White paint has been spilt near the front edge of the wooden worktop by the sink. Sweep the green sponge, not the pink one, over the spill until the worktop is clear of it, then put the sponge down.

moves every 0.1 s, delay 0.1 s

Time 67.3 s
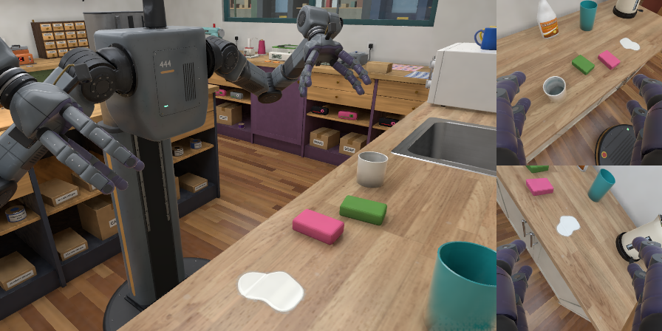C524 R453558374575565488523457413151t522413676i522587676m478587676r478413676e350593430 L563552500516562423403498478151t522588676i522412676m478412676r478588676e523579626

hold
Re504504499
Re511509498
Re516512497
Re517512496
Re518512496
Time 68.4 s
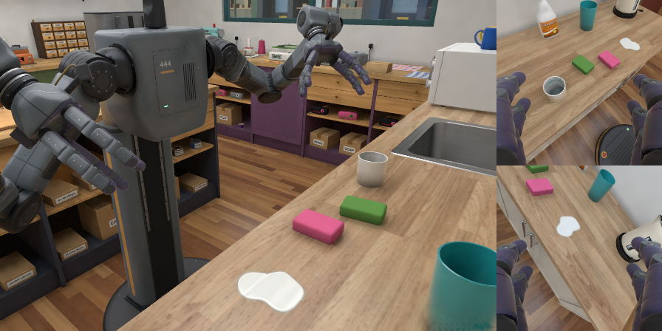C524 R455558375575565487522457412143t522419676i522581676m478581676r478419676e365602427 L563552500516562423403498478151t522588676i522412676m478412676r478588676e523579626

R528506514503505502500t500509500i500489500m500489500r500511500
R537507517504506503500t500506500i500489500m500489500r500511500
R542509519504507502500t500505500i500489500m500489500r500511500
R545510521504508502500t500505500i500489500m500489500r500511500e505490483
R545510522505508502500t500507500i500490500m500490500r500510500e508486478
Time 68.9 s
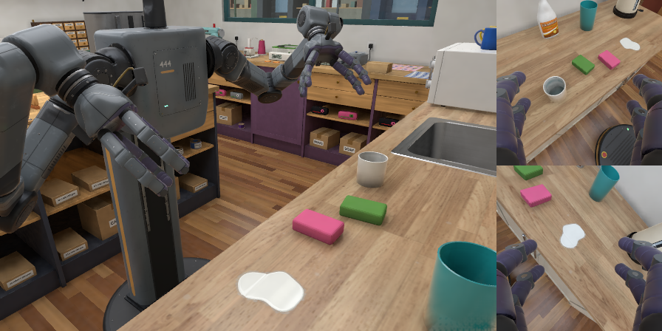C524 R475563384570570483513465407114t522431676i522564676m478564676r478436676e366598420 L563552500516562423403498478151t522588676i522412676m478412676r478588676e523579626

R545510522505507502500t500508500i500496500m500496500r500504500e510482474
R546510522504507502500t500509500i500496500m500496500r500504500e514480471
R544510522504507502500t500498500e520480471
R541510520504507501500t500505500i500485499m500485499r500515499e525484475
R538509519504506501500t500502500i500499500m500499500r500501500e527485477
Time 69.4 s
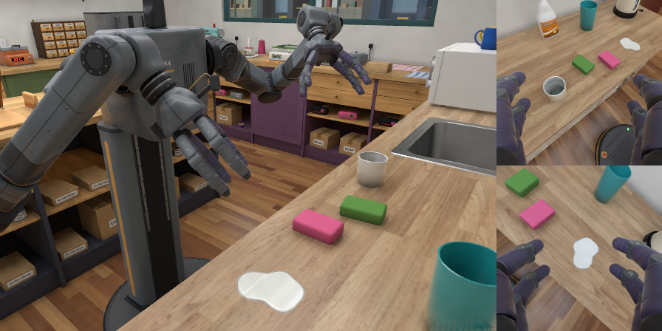C524 R499569396563575479501473404098t522438676i522555676m478555676r478445676e375587405 L563552500516562423403498478151t522588676i522412676m478412676r478588676e523579626

R537509519505506501500t500507500i500495500m500495500r500505500e533488480
R538510519505507501500t500502500i500507500m500507500r500493500e543498486
R540511520505507502500e552506493
R543511522505508502500e557509498
R544512524505508502500e559508503
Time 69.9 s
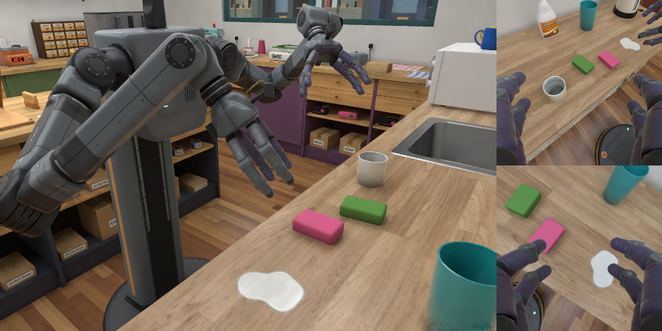C524 R520575407556579478488481403094t522443676i522556676m478556676r478444676e401586398 L563552500516562423403498478151t522588676i522412676m478412676r478588676e523579626

R544513525506509503500e555501502
R544513525506509503500e548487497
R544513524505509502500e544482497
R543514524506509502500e542480499
R542515525507510503500e542477501
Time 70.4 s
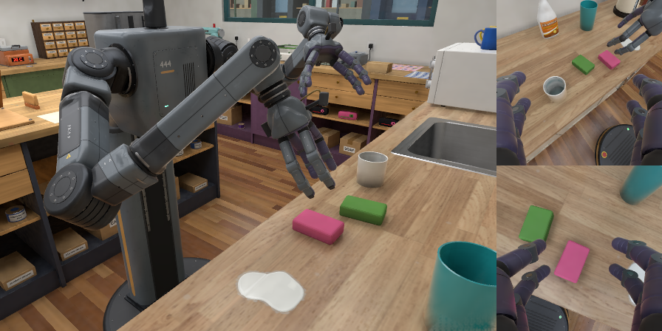C524 R542582419548584477473489404095t522443676i522557676m478557676r478443676e424582398 L563552500516562423403498478151t522588676i522412676m478412676r478588676e523579626

R542515524506510503500e544482508
R541515524506510503500e542484511
R537515523506509502500e538488514
R532513519506508502500e531493516
R525511516505506501500e524491512
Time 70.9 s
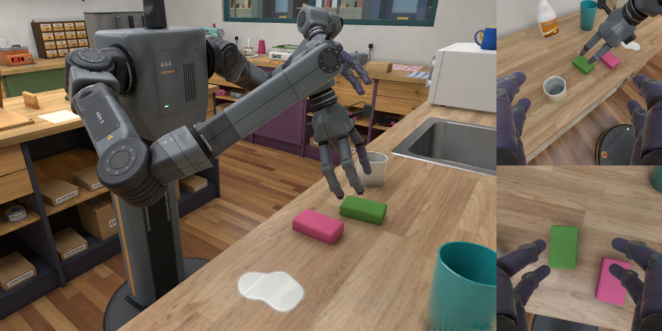C524 R565592433537590479454498411095t522443676i522557676m478557676r478443676e451571405 L563552500516562423403498478151t522588676i522412676m478412676r478588676e523579626

R518507511503504500500e516489506
R511504507502502500500
hold
hold
hold
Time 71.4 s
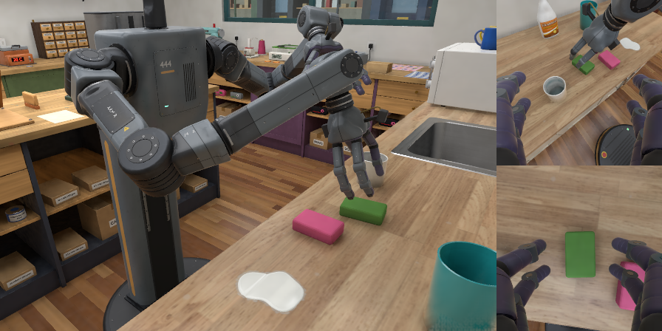C524 R570594437535591480451500413095t522443676i522557676m478557676r478443676e456568407 L563552500516562423403498478151t522588676i522412676m478412676r478588676e523579626

R500500500
R500501500t500503499i500497500m500497500r500503500
R501506500t500505499i500495500m500495500r500505500
R501512499
R501517498t500505500i500495500m500495500r500505500
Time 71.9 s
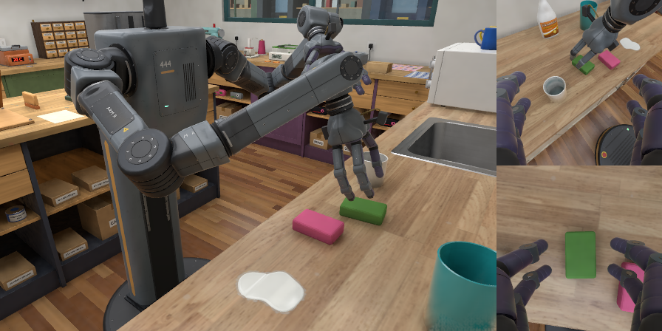C524 R571597437536591480451500413087t522447675i522553676m478553676r478447676e455570407 L563552500516562423403498478151t522588676i522412676m478412676r478588676e523579626

R501521498t500502500i500497500m500497500r500503500
R502522499t500510500i500485499m500485499r500515499
R502520499500501500500t500503500i500496500m500496500r500504500
R501515499t500512499i500484498m500484498r500516498
R500511499t500497500i500505500m500505500r500495500
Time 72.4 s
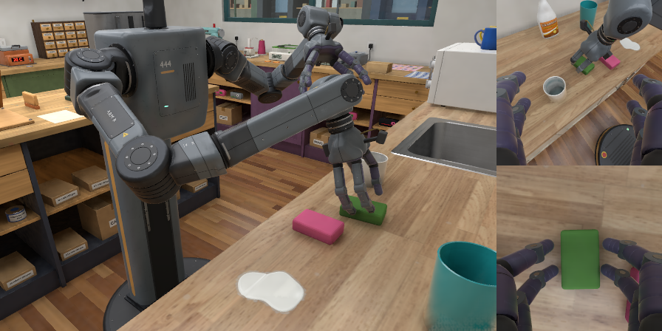C524 R572607436535591480450500413068t522456675i522543675m478543675r478457675e454573408 L563552500516562423403498478151t522588676i522412676m478412676r478588676e523579626

R500505499
Rm500510501r500490501
Rm500505501
Rm500502500r500498500
Rt500504500i500497500m500496500r500504500
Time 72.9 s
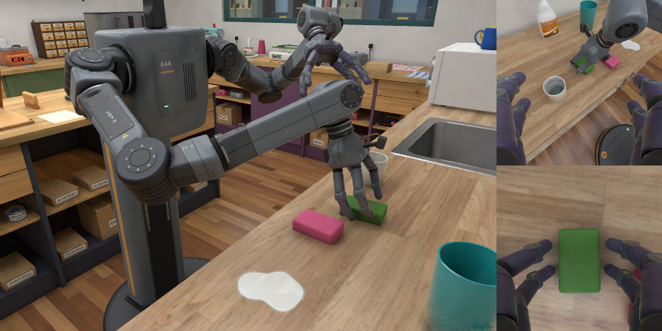C524 R572609436535591480450500413077t522452676i522548675m478549676r478451676e453573408 L563552500516562423403498478151t522588676i522412676m478412676r478588676e523579626

Rt500512500i500488500m500488500r500512500
Rt500512500m500488500r500512500
R500500500t500512500i500488500m500488500r500512500
Rt500511500i500488500m500488500r500512500
Rt500504500m500488500r500512500
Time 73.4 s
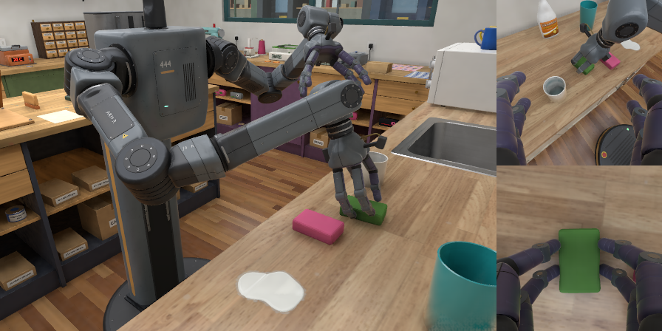C524 R572609436535591480450500413047t522468676i522534676m478537676r478463676e453573408 L563552500516562423403498478151t522588676i522412676m478412676r478588676e523579626

Rt500505500i500496500m500494499r500506499
Rt500501500m500497499r500503499
Rt500505499i500495499m500492498r500507498
Rt500507498i500490498m500488497r500512497
hold
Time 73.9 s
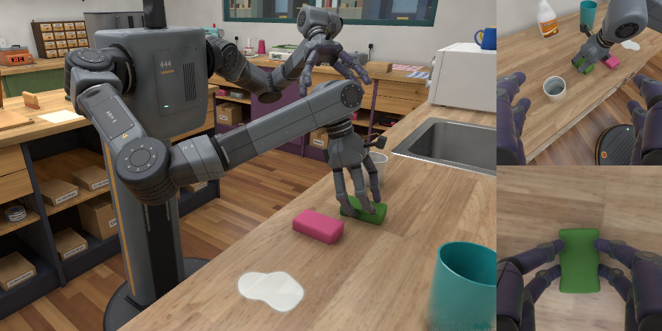C524 R572609436535591480450500413035t522473675i522527675m478533676r478467676e453573408 L563552500516562423403498478151t522588676i522412676m478412676r478588676e523579626

Rt500505499m500489498r500511498
Rt500504500i500494499m500490498r500510498
Rm500490498r500510498
Rt500504500i500494499m500490498r500510498
Rt500502500i500497500m500493499r500508499
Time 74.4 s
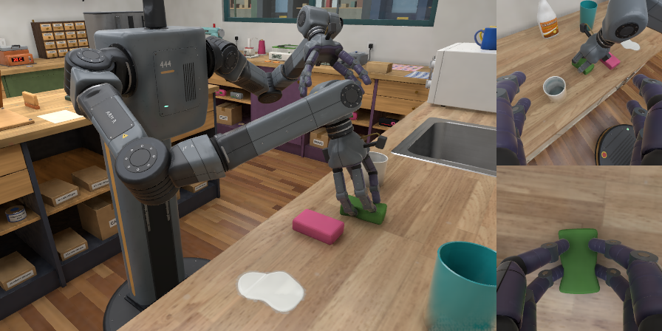C524 R572608436535591480450500413025t522478675i522522675m478528675r478471675e453573408 L563552500516562423403498478151t522588676i522412676m478412676r478588676e523579626

R498494498t500501500i500499500m500495499r500506499
R496486495499500501500
R491477489498501501500t500499500i500499500m500495499r500505499
R485471483498502501500i500501500m500496499e494490491
R478473475498502502500r500504499e486492487
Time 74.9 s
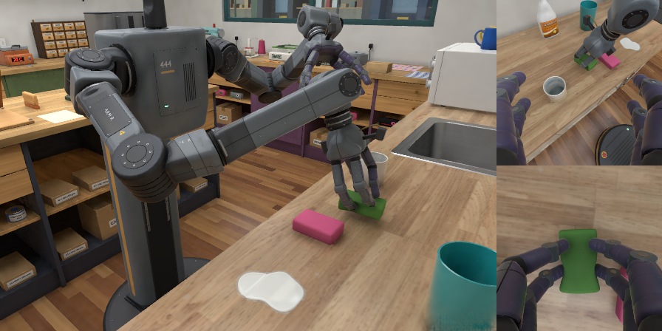C524 R568599431534591477449497414028t522477675i522523676m478530676r478470676e452570405 L563552500516562423403498478151t522588676i522412676m478412676r478588676e523579626

R472481468497502502500e480493484
R469489464497502502500m500496499r500504499e474495483
R469495463498502502500e470497483
R468499463498502503500i500499500e469497484
R468500462497502503500e468497486
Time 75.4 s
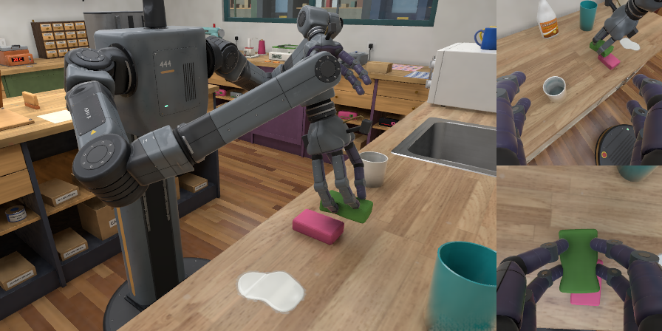C524 R551594411530591472446492416030t522476675i522525676m478531676r478468676e437568395 L563552500516562423403498478151t522588676i522412676m478412676r478588676e523580626

R469500462497502502500e467497488
R468501463498502502500
R469505465498502502500
R471508466498502502500
R476512472498502502500
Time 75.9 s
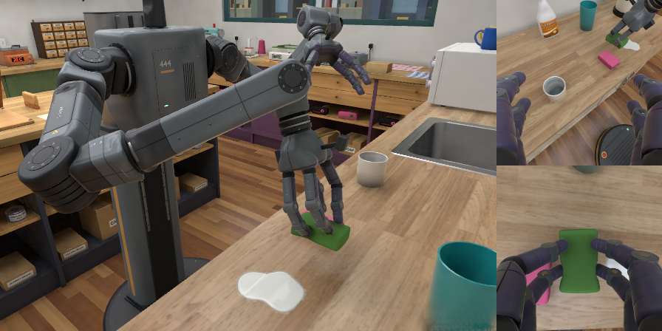C524 R534596391526590466444486419030t522476675i522526676m478531676r478468676e417566389 L563552500516562423402498478151t522588676i522412676m478412676r478588676e523579626

R481515478498502502500
R487515485498501502500
R493513491498501501500
R496508496
hold
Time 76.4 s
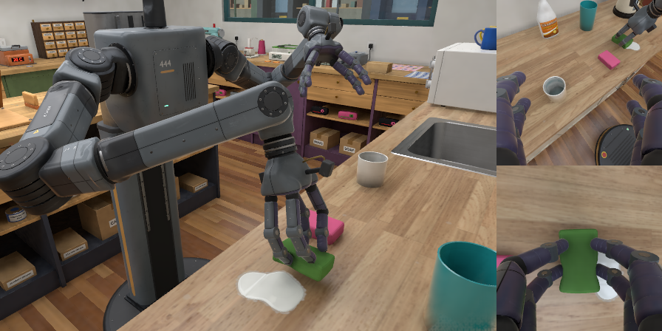C524 R528603383524590463442483420030t522476675i522526676m478531676r478468676e410566389 L563552500516562423403498478151t522588676i522412676m478412676r478588676e523579626

hold
hold
hold
hold
hold
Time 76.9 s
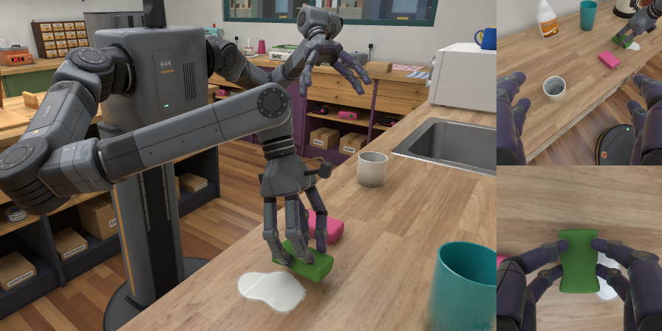C524 R528602383524590463442482420030t522476675i522526676m478531676r478468676e410566389 L563552500516562423403498478151t522588676i522412676m478412676r478588676e523579626

hold
hold
hold
R498507497
R495514493
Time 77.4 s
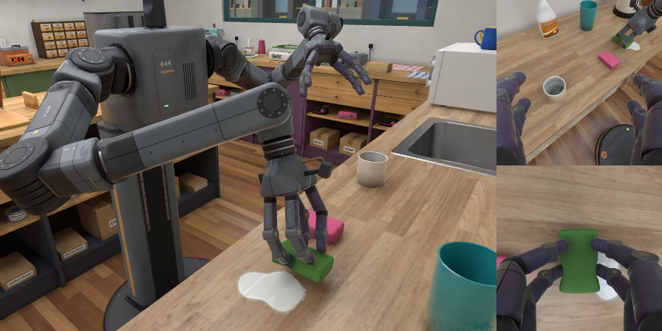C524 R528603383524590463442482420030t522476675i522526676m478531676r478468676e410566389 L563552500516562423403498478151t522588676i522412676m478412676r478588676e523579626

R491515489
R489512486
R489506484
R487503483
R487502483
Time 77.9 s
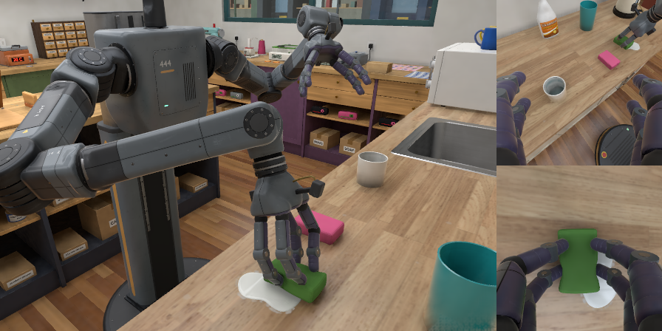C524 R522608375524590463442483420030t522476675i522526676m478531676r478468676e402566388 L563552500516562423403498478151t522588676i522412676m478412676r478588676e523579626

R487502483
R487501482
R487501482
R487501482
R487501483
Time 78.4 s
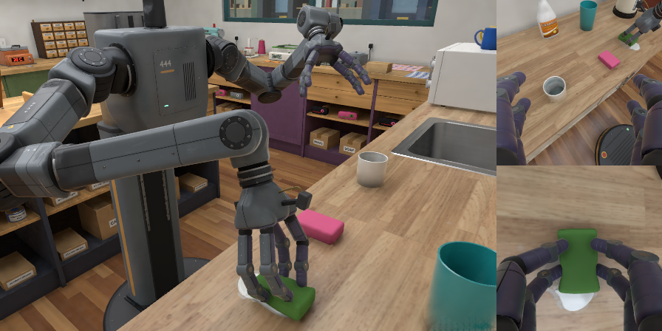C524 R515608366524590463442483420030t522476675i522526676m478531676r478468676e394563388 L563552500516562423403498478151t522588676i522412676m478412676r478588676e523579626

R487502483
R488501483
R488499482501500499500
R488498482503500498500
R489496482506500496500
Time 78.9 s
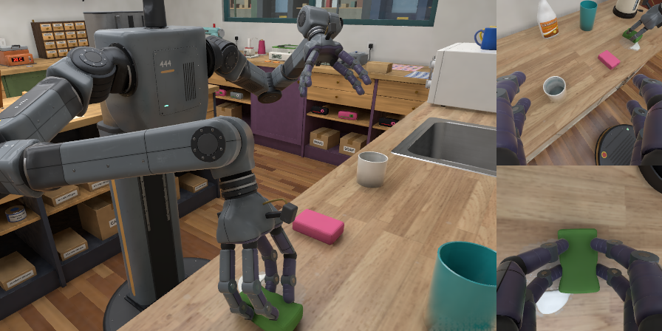C524 R509608357525590465442485420030t522476675i522526676m478531676r478468676e387560389 L563552500516562423403498478151t522588676i522412676m478412676r478588676e523579626

R490495483508500494500
R491498485508500494500
R491504487506500495500
R491508493
R490507500501500499500
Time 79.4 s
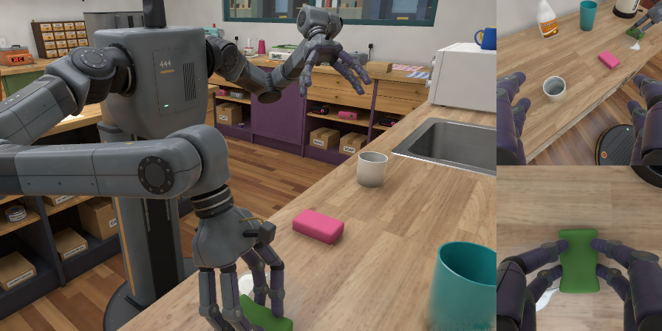C524 R504608350533591476441500419030t522476675i522526676m478531676r478468676e379558390 L563552500516562423403498478151t522588676i522412676m478412676r478588676e523579626

R488505506
R486504509501500500500
R485503511
R485503511
R485503512
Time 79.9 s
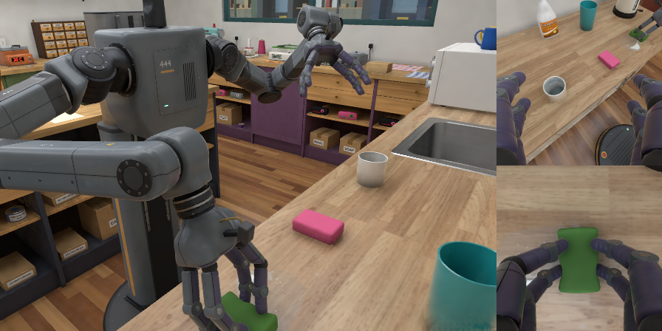C524 R497609354534591476441501419030t522476675i522526676m478531676r478468676e371553392 L563552500516562423402498478151t522588676i522412676m478412676r478588676e523579626

R487502514502500500500
R491501516505500498500
R495501518507500496500
R500500519508500495500
R505500519509499494500
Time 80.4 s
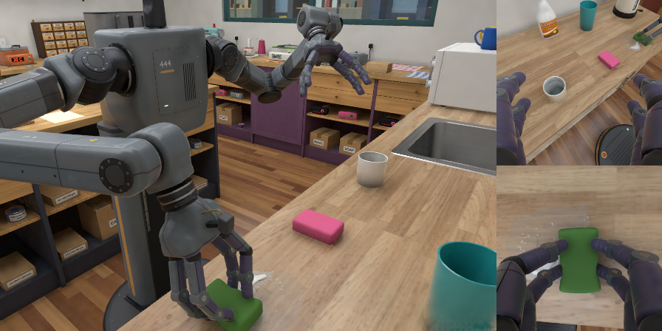C524 R493609361538591482441509420030t522476675i522526676m478532676r478468676e364548394 L563552500516562423402498478151t522588676i522412676m478412676r478588676e523579626

R510500519506499496500
R512500519503500499500
R513501518
R513501518
R512501518
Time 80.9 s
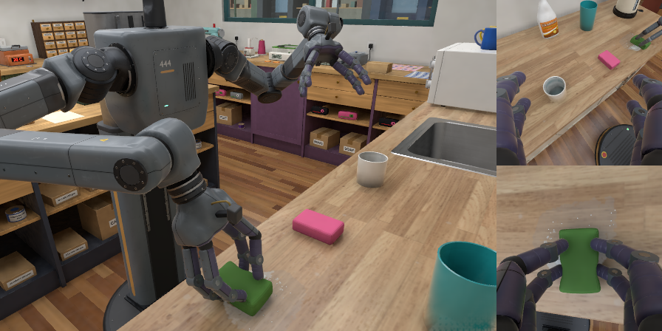C524 R499609372542590489442517420030t522476675i522526676m478532676r478468676e366550394 L563552500516562423403498478151t522588676i522412676m478412676r478588676e523579626

R512500517
R513501517
R513501517
R512501517
R513501517
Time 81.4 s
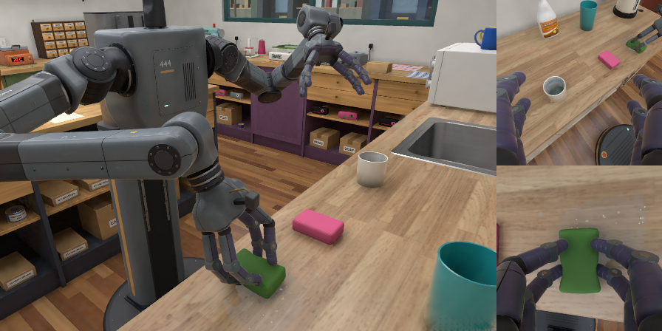C524 R506609382542590489442517420030t522476675i522526676m478532676r478468676e372555392 L563552500516562423403498478151t522588676i522412676m478412676r478588676e523579626

R513500517
R512501517
R513501517
R512500517
R511500515
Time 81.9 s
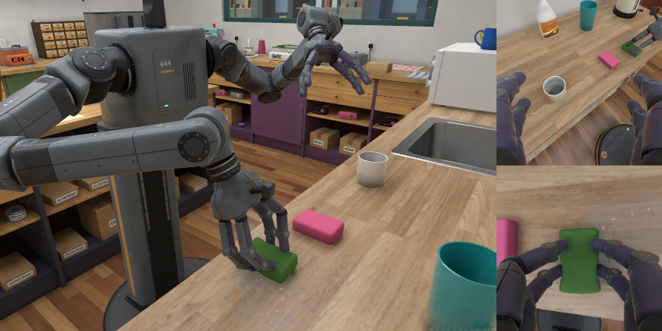C524 R512608391542590489442517420030t522476675i522526676m478532676r478468676e379561391 L563552500516562423403498478151t522588676i522412676m478412676r478588676e523579626

R510501513
R506501508
hold
hold
hold
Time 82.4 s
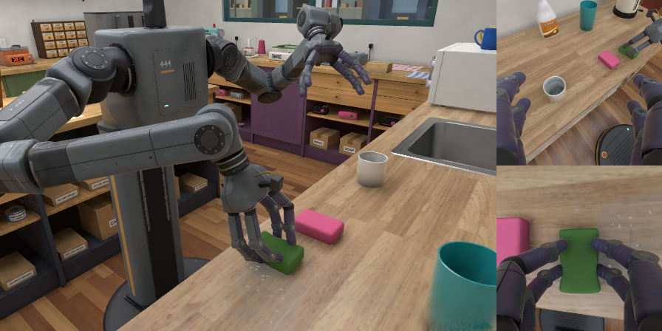C524 R515608395542590489442517420030t522476675i522526676m478532676r478468676e383563390 L563552500516562423403498478151t522588676i522412676m478412676r478588676e523579626

hold
hold
hold
hold
hold
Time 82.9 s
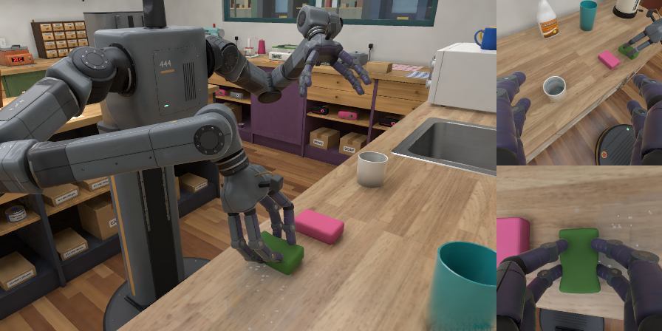C524 R515608395542590489442517420030t522476675i522526676m478532676r478468676e383563390 L563552500516562423403498478151t522588676i522412676m478412676r478588676e523579626

hold
hold
hold
R507503501494500504500
R514504502489500508500
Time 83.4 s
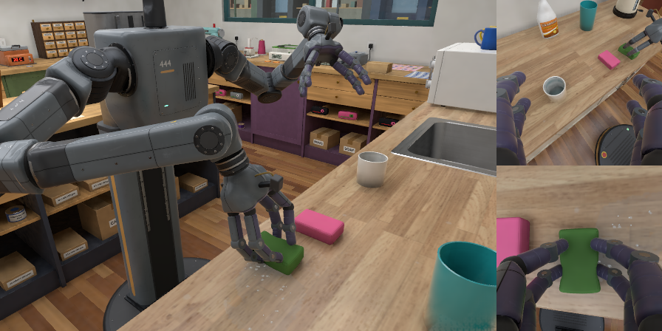C524 R516609395540590486442513420030t522476675i522526676m478532676r478468676e385564390 L563552500516562423403498478151t522588676i522412676m478412676r478588676e523579626

R520503499490500507500m500495500
R523503494494500505500
R525502488497500503500
R525502482
R520502478
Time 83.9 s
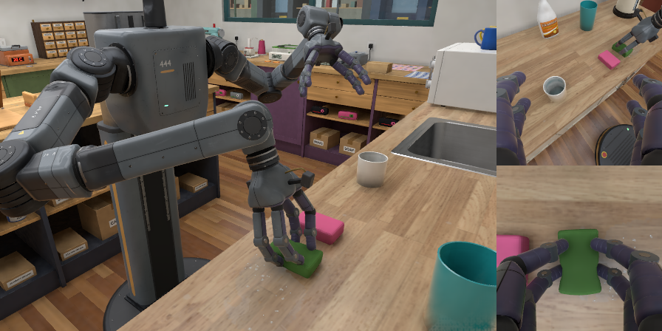C524 R526609392533592477442500419030t522476675i522526676m478532677r478468676e400567389 L563552500516562423403498478151t522588676i522412676m478412676r478588676e523579626

R511502475
R497502473
R486502471
R480502471
R479502470
